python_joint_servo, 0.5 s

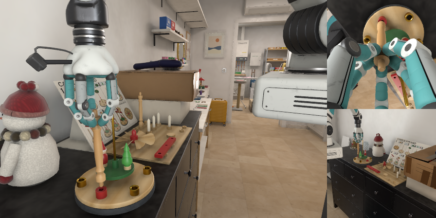R joints -42 28 104 0 48 108, 453 355 1176, 0 0 -100, 40 -92 0, 15, tips 0 -16 146, 15 -5 146, 9 13 147, -9 13 146, -15 -5 146. Torso joints 899. Base. Camera 113 638 1291, 50 -84 -22, -86 -52 0
arm.servo_j([-0.733, 0.481, 1.814, 0.000, 0.845, 1.888])
arm.gripper.move(0.015)
arm.move_thumb(0.000, -0.016, 0.146)
arm.move_index(0.015, -0.005, 0.146)
arm.move_middle(0.009, 0.013, 0.147)
arm.move_ring(-0.009, 0.013, 0.146)
arm.move_little(-0.015, -0.005, 0.146)
torso.move(0.899)
base.move(0.000, 0.000, 0.000)

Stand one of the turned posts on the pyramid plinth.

arm.servo_j([-0.728, 0.484, 1.824, -0.001, 0.822, 1.885])
arm.gripper.move(0.000)
arm.move_thumb(0.000, 0.000, 0.136)
arm.move_index(-0.007, 0.002, 0.131)
arm.move_middle(-0.005, -0.008, 0.130)
arm.move_ring(0.004, -0.007, 0.131)
arm.move_little(0.007, 0.004, 0.130)
